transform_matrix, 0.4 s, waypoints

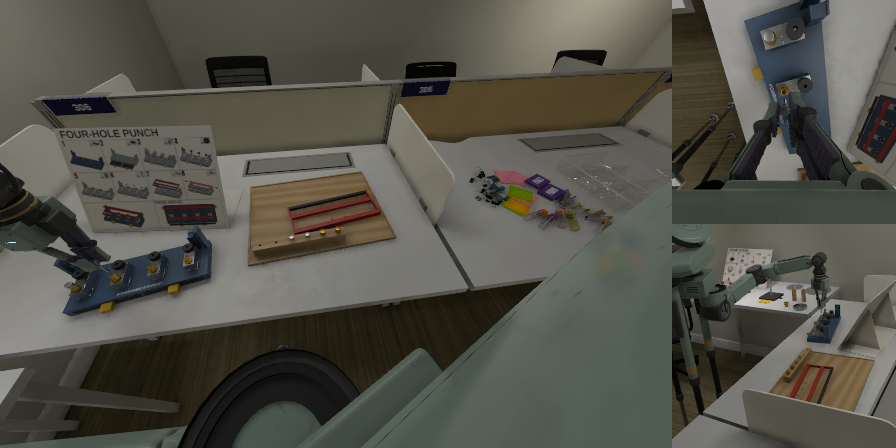R 724 264 135, 1 -1 -100, 88 -47 1, 11. Base. Head -32 48. Camera 223 -42 543, 57 -36 -74, -53 -85 0
matrix: 0.473 0.881 0.006 0.724 0.881 -0.473 -0.006 0.264 -0.003 0.008 -1.000 0.135; gripper: 0.011
base: 0.000 0.000 0.000
head: -0.560 0.838

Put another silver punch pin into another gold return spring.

matrix: 0.473 0.881 0.010 0.727 0.881 -0.473 0.000 0.270 0.005 0.009 -1.000 0.122; gripper: 0.000
